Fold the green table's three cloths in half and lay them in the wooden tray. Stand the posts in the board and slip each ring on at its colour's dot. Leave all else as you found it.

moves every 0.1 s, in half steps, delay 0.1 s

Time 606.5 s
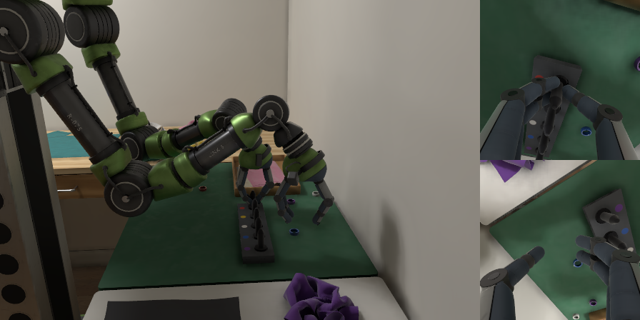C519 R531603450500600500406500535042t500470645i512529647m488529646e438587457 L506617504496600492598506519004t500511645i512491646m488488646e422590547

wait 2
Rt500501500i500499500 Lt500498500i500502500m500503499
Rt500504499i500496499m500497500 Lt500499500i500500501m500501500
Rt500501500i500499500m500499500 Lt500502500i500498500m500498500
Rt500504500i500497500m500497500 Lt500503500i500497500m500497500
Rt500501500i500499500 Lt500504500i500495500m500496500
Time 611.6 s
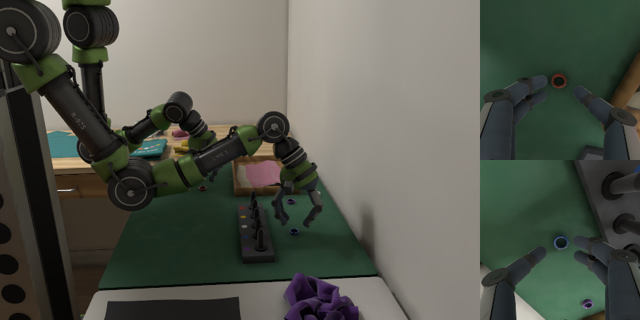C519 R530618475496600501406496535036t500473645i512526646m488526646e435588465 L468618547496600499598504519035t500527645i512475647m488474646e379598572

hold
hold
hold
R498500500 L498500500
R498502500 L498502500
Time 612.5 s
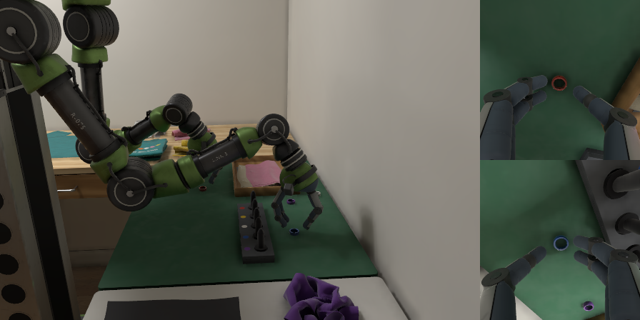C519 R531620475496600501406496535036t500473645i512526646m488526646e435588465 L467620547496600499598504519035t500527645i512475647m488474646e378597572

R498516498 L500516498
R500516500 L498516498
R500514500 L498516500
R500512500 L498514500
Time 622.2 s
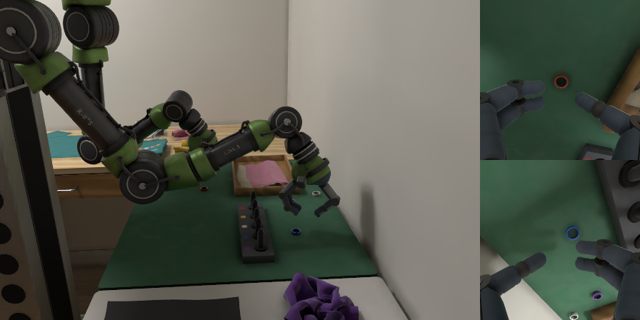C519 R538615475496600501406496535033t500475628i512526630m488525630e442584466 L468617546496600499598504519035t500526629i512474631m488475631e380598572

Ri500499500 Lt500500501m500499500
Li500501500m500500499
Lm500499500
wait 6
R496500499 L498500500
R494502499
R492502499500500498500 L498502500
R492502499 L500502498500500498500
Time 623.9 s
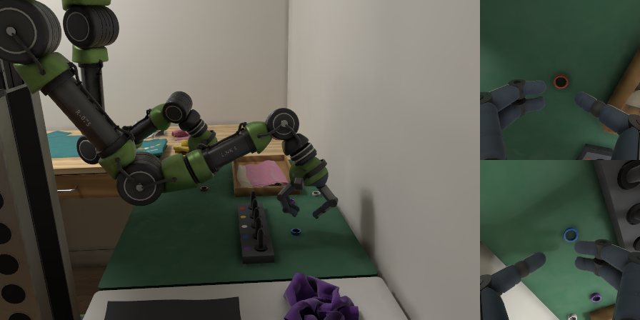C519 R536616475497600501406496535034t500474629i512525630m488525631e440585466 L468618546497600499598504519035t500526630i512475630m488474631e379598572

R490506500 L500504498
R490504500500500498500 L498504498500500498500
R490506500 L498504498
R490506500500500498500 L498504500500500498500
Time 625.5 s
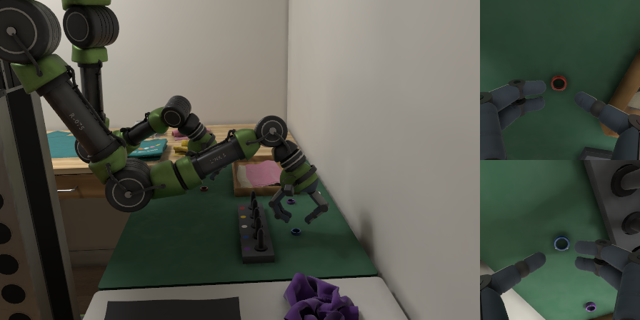C519 R532620475500600500406500534034t500474629i512525630m488525631e434589465 L468620546499600500598501519035t500526630i512475630m488474631e378597573

hold
L500504498
L500508498
L500516498
L498520500
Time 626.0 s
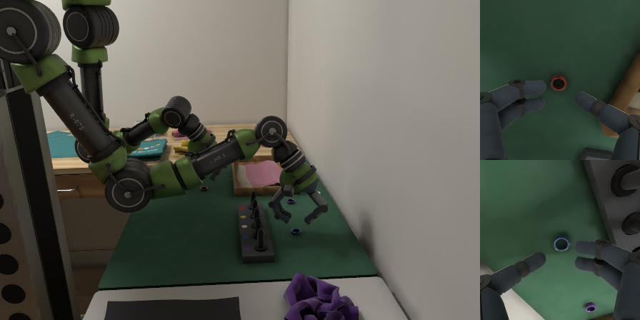C519 R532620475500600500406499534034t500474629i512525630m488525631e434589465 L469621546499600500598501519035t500526630i512475630m488474631e377597573

L498524500
L498526500
L498524500
L498522500
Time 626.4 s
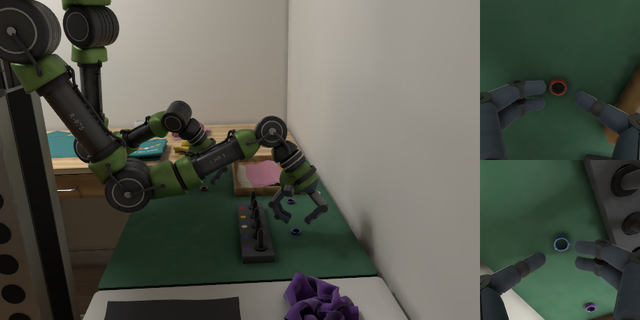C519 R532620475500600500406499534034t500474629i512525630m488525631e434589465 L469624546499600500598501519035t500526630i512475630m488474631e376597573

L498516500
L498514500
L498510498
hold
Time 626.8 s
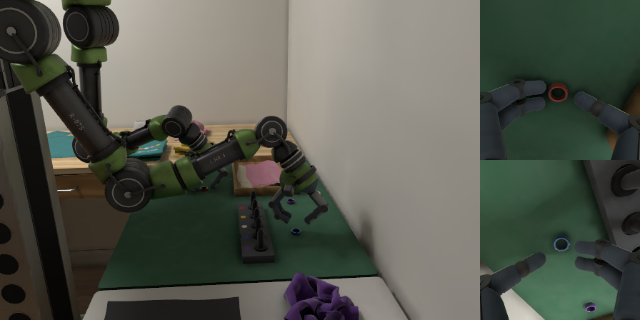C519 R532620475500600500406499534034t500474629i512525630m488525631e434589465 L469628546499600500598501520034t500526630i512475630m488474631e375597574

L498506498
L498506498500500500500
hold
L498504498
hold
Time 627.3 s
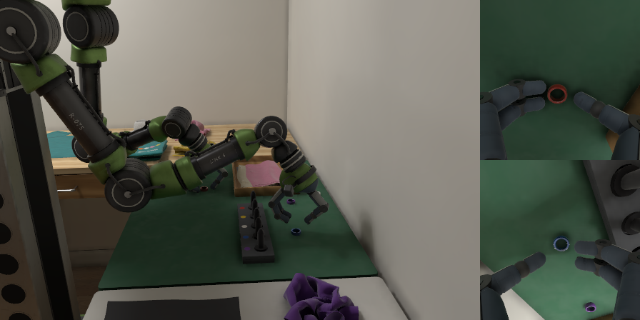C519 R532620475500600500406499534034t500474629i512525630m488525631e434589465 L469628546501600500598500520034t500525629i512475630m488474631e375597574

Lt500501501
Lt500496501i500505500m500505500
hold
Lt500496500i500505500m500505500
Lt500495500i500505500m500505500
Lt500495500i500505500m500505500
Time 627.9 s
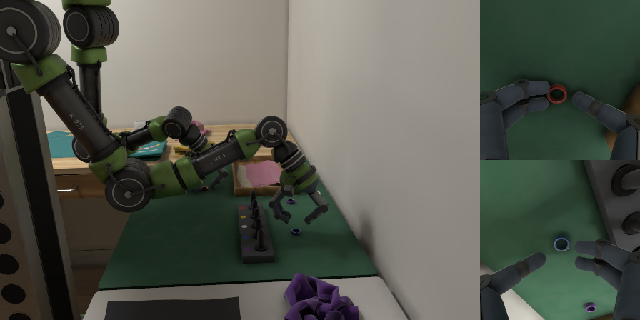C519 R532620475500600500406499534034t500474629i512525630m488525631e434589465 L469628546501600500598499520027t500523629i512480630m488479631e375597574

Lt500495500i500505500m500505500
Lt500495500i500505500m500505500
Lt500495500i500505500m500505500
Lt500500501i500501500m500501500
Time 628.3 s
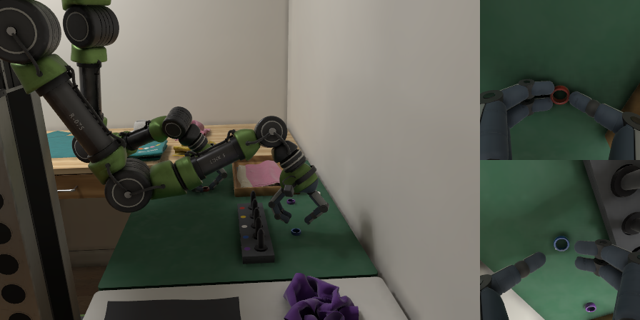C519 R532620475500600500406499534034t500474629i512525630m488525631e434589465 L469628546501600500598499520018t500520629i512485631m488485631e375597574

Lt500498499i500501499m500501499
Lt500497498i500502498m500502498
hold
Lt500496499
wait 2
L496502501
L496500501
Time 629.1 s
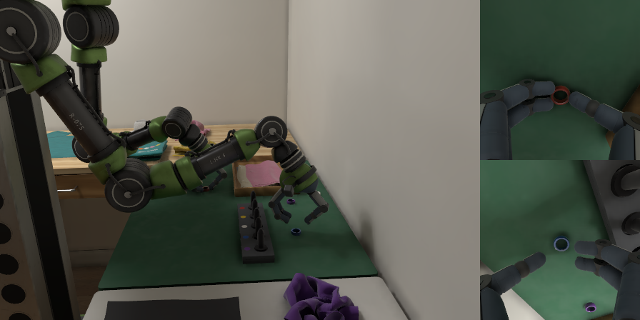C519 R532620475500600500406499534034t500474629i512525630m488525631e434589465 L469628546500600500598500520017t500519629i512485630m488485630e375597574

L496496501
L496492501
L496488501
L498484498
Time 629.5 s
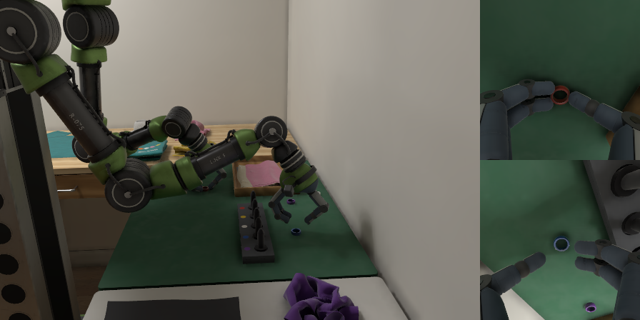C519 R532620475500600500406499534034t500474629i512525630m488525631e434589465 L469627546500600500598500520017t500519629i512485630m488485630e375597574

L498480498
L500478498
L498476500
L498476500
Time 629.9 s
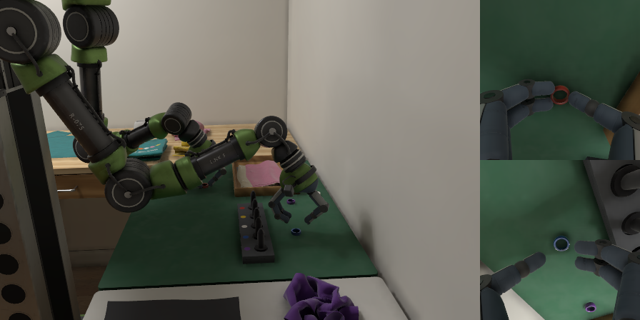C519 R532620475500600500406499534034t500474629i512525630m488525631e434589465 L469625546500600500598500520017t500519629i512485630m488485630e376597574

L498480500
L498484500
hold
hold
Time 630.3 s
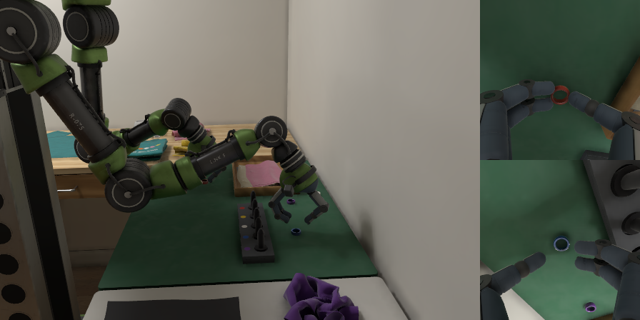C519 R532620475500600500406499534034t500474629i512525630m488525631e434589465 L469622546500600500598500520017t500519629i512485630m488485630e377597573

hold
hold
R498502500500506498500
R498506498500512498500
R498512498500518500500
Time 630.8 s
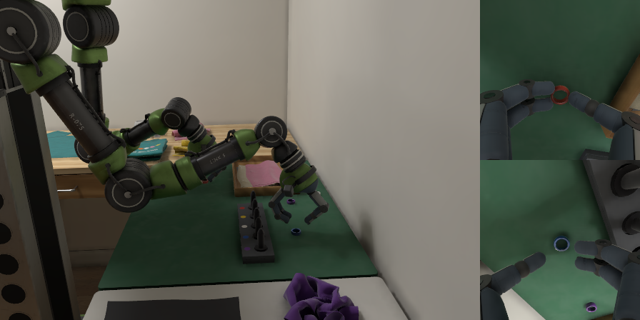C519 R532620475500600500407500536034t500474629i512525630m488525631e434589465 L469621546500600500598500520017t500519629i512485630m488485630e377597573

R498516498500524500500
R498518500500528500500
R498520500500530500500
R498520500500528500500
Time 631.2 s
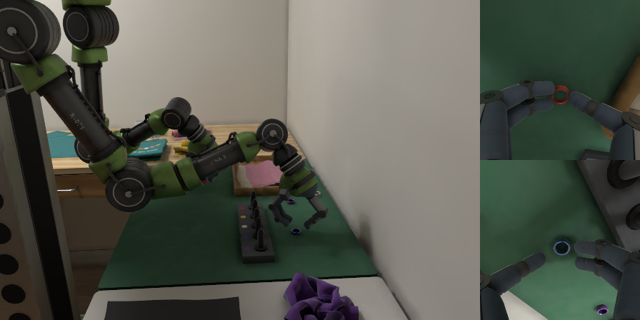C519 R531623475500600500412500548034t500474629i512525630m488525631e434589466 L469621546500600500598500520017t500519629i512485630m488485630e377597573

R498518498500526500500
R498516498498518500500
R498514498
R498512500500504500500
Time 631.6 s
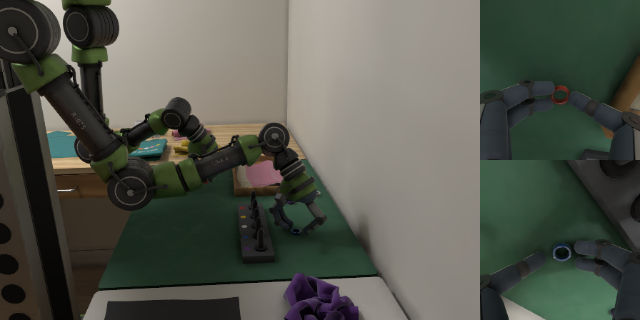C519 R531626475500600500419500559034t500474629i512525630m488525631e435588467 L469621546500600500598500520017t500519629i512485630m488485630e377597573

R498510500
R498508500
R498506498
hold
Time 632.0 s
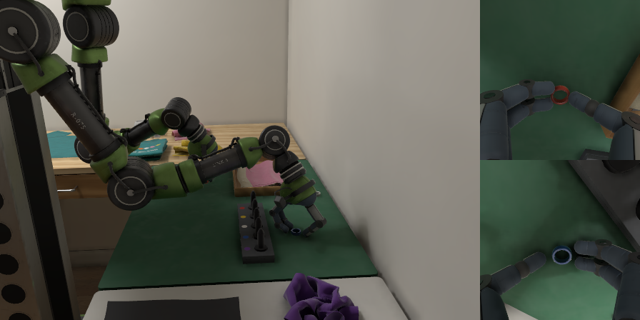C519 R531628475500600500420500560034t500474629i512525630m488525631e434588467 L469621546500600500598500520017t500519629i512485630m488485630e377597573

hold
Rt500503501i500496501m500496500
Rt500504501m500495500
Ri500495500m500495500
R496504501t500505500i500494500m500495500
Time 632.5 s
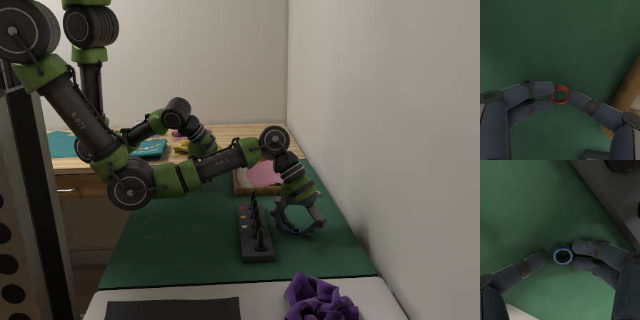C519 R532628474500600500420500560028t500476630i512522631m488521631e434588467 L469621546500600500598500520017t500519629i512485630m488485630e377597573

Rt500505500i500494500m500495500
Rt500505500i500495500m500495500
Rt500505500i500494500m500495500
Rt500505500i500494500m500495500
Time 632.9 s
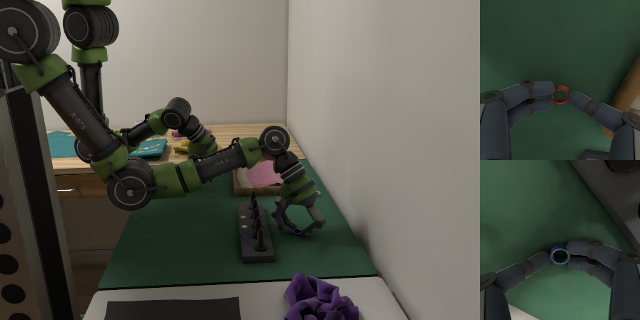C519 R532628474500600500420500560019t500480629i512516631m488516631e434588467 L469621546500600500598500520017t500519629i512485630m488485630e377597573

Rt500500501i500499499m500499499
Rt500502499i500499499m500499499
Rt500504498i500498498m500498498
Rt500504498
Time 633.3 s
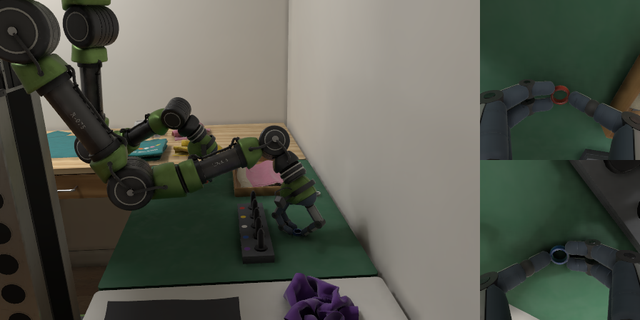C519 R532628474500600500420500560018t500480629i512515631m488515631e434588467 L469621546500600500598500520017t500519629i512485630m488485630e377597573

hold
R496504501500500500500
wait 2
R496502501
R496498501
R496496501
R496492501
R498486500
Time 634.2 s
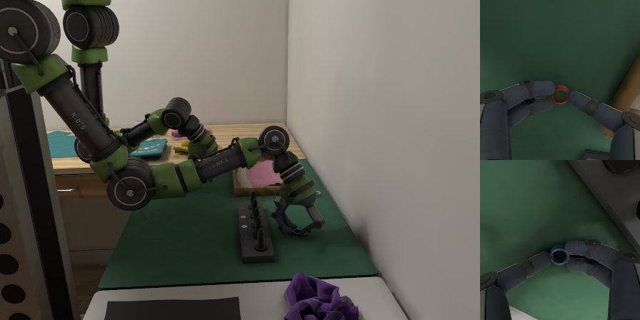C519 R531628475500600500420500560017t500481629i512515631m488515630e434588467 L469621546500600500598500520017t500519629i512485630m488485630e377597573

R498482500
R498480500
R498478500
R500476500
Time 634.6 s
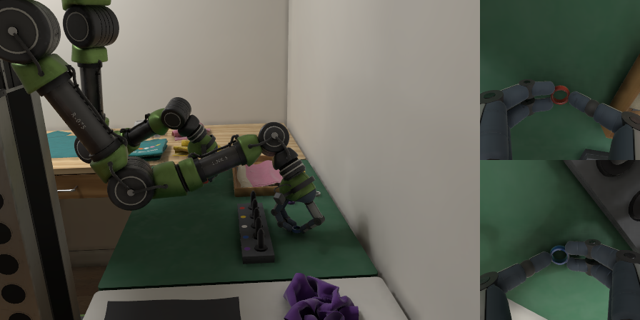C519 R531626475500600500420500560017t500481629i512515631m488515630e435588467 L469621546500600500598500520017t500519629i512485630m488485630e377597573

R500476500
R498480500
R498484498
hold
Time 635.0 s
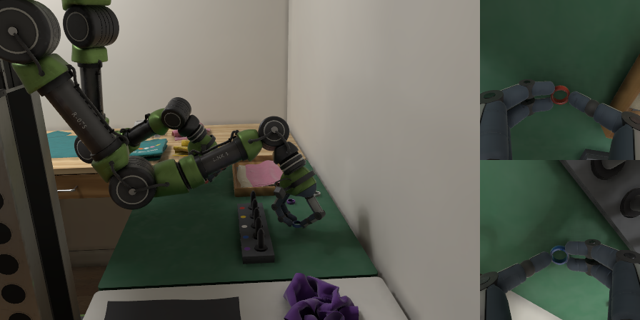C519 R531622475500600500420500560017t500481629i512515631m488515630e435588467 L469621546500600500598500520017t500519629i512485630m488485630e377597573

hold
hold
R498498500
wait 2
R498496500 L500496498
R498492500 L501494496
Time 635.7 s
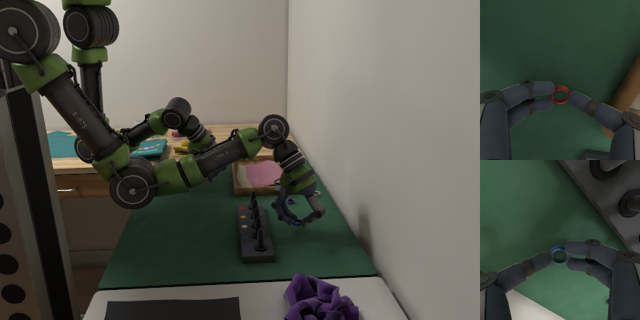C519 R531621475500600500420500560017t500481629i512515631m488515630e436588467 L469621546500600500598500520017t500519629i512485630m488485630e377597573

R498484500 L505488493
R498478500 L506484489
R498472500 L508478487
R498470500 L510474484
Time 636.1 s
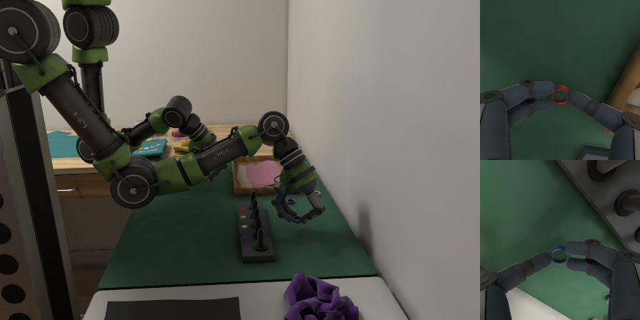C519 R531619475500600500420500560017t500481629i512515631m488515630e436587467 L470619545500600500598500520017t500519629i512485630m488485630e379597572

R498466500 L509472482
R498464498 L511472482
R500464498 L509472482
R498466498 L511472482
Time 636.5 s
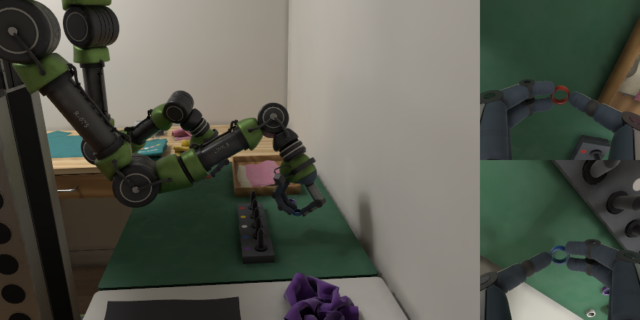C519 R531614475500600500420500560017t500481629i512515631m488515630e437587468 L472615542500600500598500520017t500519629i512485630m488485630e383598571

R496468499 L513474480
R493470497500498500500 L517476477
R487478496500494500500 L522480472500502500500
R481484493500490500500 L527484466500504500500
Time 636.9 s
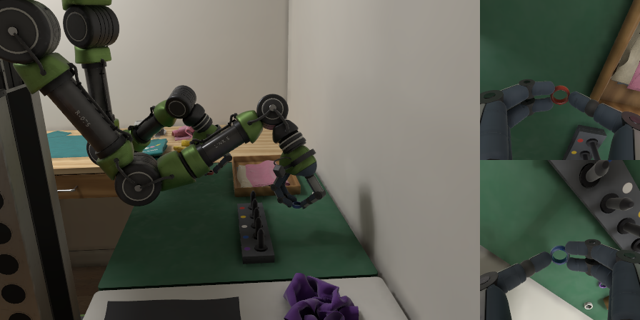C519 R531608474500600500419500559017t500481629i512515631m488515630e438586468 L475611538500600500598500519017t500519629i512485630m488485630e390598567

R474490490500486500500 L532488459500506500500
R470494486500484500500 L538492456
R468496487500484500500i500497498 L539492454500506500500
R466498487500484500500 L541494451500506500500
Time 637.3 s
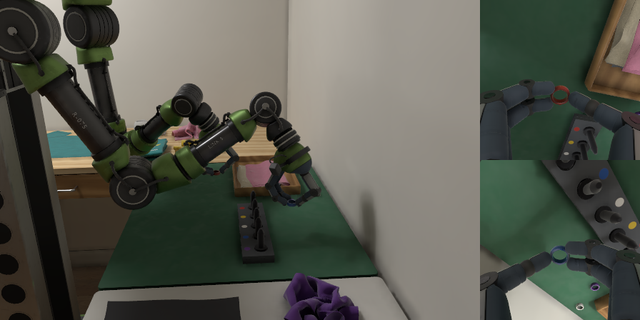C519 R527607473500600500415500553017t500481629i512515631m488515630e436588467 L480609532500600500599500517017t500519629i512485630m488485630e396598564

R466498487500484500500 L541494451500506498500
R466500487500482500500 L541494451500506498500
R465500485500482500500 L539494454500506498500
R465500485500482500500 L539494454500506500500
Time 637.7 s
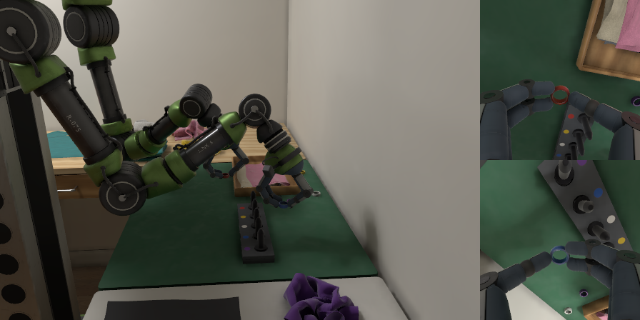C519 R522607470500600500411500545017t500481629i512515631m488515630e431590465 L487609524500600500599500514017t500519629i512485630m488485630e404597559

R465498485500484500500 L539494454500506500500
R466498487500484502500 L541494451498506500500
R466498487500484500500 L541494451498506498500
R466498487500482500500 L539494454498506498500
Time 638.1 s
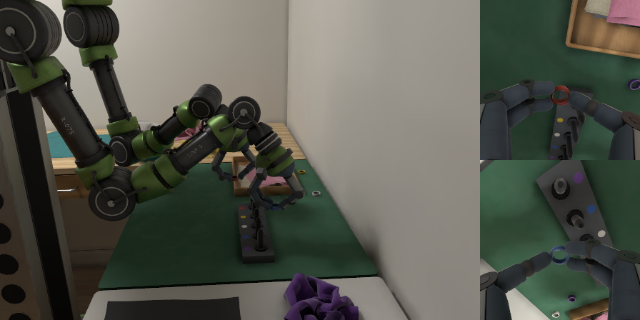C519 R516607468500600500407500536017t500481629i512515631m488515630e425592463 L494608516499600500599501510017t500519629i512485630m488485630e411594554

R466498487500482500500 L539494454500506498500
R466500487500484500500 L539494454t500496498i500503499m500502500
R468500489500484500500 L538496456500504500500
R470502488500486500500 L534498460500504500500
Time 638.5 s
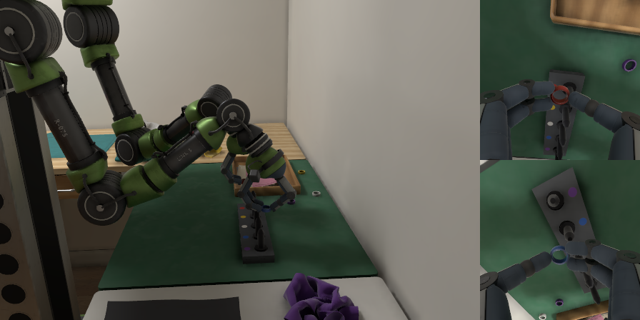C519 R511607466500600500404500527017t500481629i512515631m488515630e420594461 L500607508500600500600500507017t500519629i512485631m488484631e418592549

R476502491500488500500 L526500470
R483504493500492500500 L519504477500504498500
R490506498 L510506488
R494506499 L503508495
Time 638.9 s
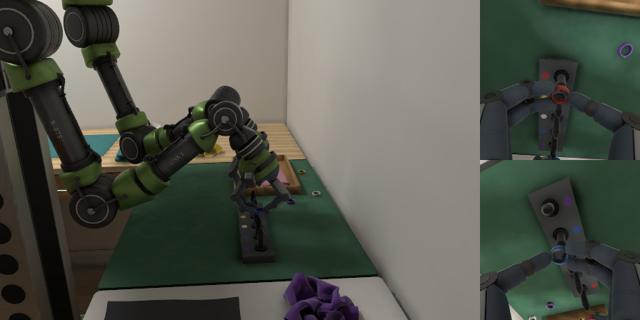C519 R508608464500600500402500521017t500481629i512515631m488515630e416595460 L505608503500600500600500505017t500518629i512485631m488484631e422589546

L500506500
R496504501 L498506500
hold
R498500502
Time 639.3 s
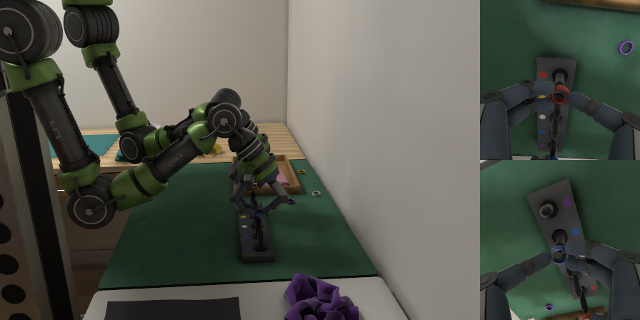C519 R507609464500600500402500520017t500481629i512515631m488515630e415596460 L505609503500600500600500505017t500518629i512485631m488484631e422589545

hold
L498498502
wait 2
R498500500 L498500502
R498502500
R498504500 L499504504
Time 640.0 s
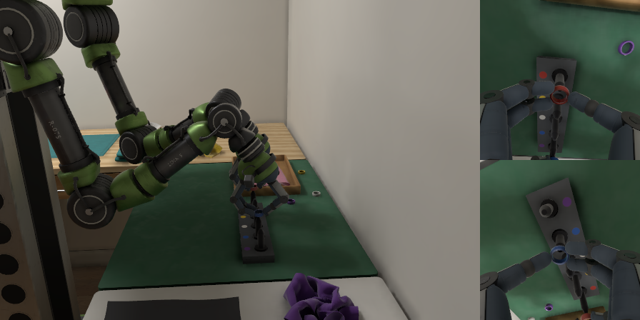C519 R507609464500600500402500520017t500481629i512515631m488515630e415596460 L506609503500600500600500505017t500518629i512485631m488484631e422589546

R498506500 L499506504t500497499i500504498m500503498
R498508500 L499508504
R496508501 L498508502
R498510500 L498510502
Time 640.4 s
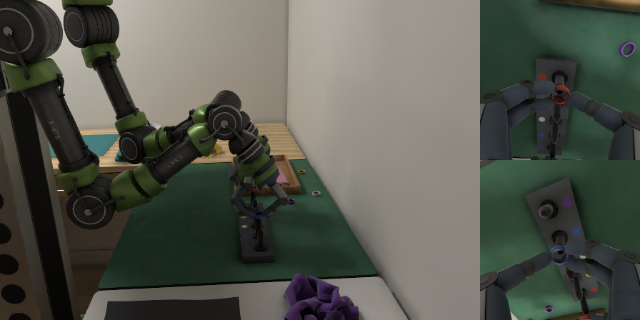C519 R507610464500600500402500520017t500481629i512515631m488515630e414596460 L506610503500600500600500505017t500518629i512485631m488485631e422589546

R498512500 L498512502
R498514500 L498512502
R498514502 L498514502
R498512502 L496514501
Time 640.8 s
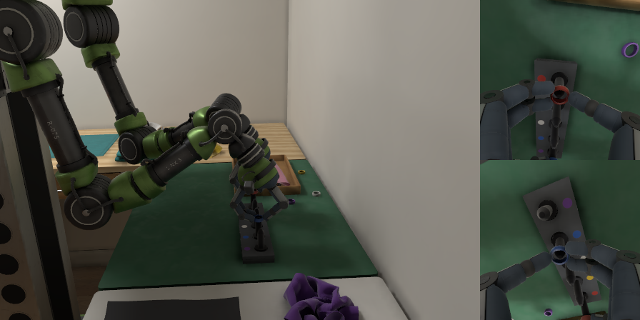C519 R507613464500600500402500520017t500481629i512515631m488515630e413596460 L506613503500600500600500505017t500518629i512485631m488485631e421590547

R498512502 L496514501
R498514500 L498514500
R498516500 L498516500
R498518500 L498518502
